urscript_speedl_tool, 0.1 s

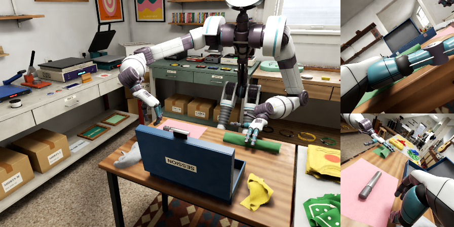R -109 538 1091, 0 100 0, 84 0 -55, 44, tips 21 26 153, 30 90 155, 6 90 154. L 418 691 1049, -23 86 -45, 40 50 77, 119, tips 154 -2 40, 38 -175 122, 6 -186 129. Base. Camera 1456, -1 42 91, 100 2 0

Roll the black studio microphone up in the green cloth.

speedl(in_tool([0.000, 0.000, 0.000, 0.00, 0.00, 0.00]), a=5) # right
rq_move(160) # right
set_thumb([0.000, 0.000, 0.000]) # right
set_index([0.000, 0.000, 0.000]) # right
set_middle([0.000, 0.000, 0.000]) # right
speedl(in_tool([0.000, 0.000, 0.000, 0.00, 0.00, 0.00]), a=5) # left
rq_move(0) # left
set_thumb([0.000, 0.000, 0.000]) # left
set_index([-0.009, -0.008, -0.010]) # left
set_middle([0.000, 0.000, 0.000]) # left
set_base([0.000, 0.000, 0.00])
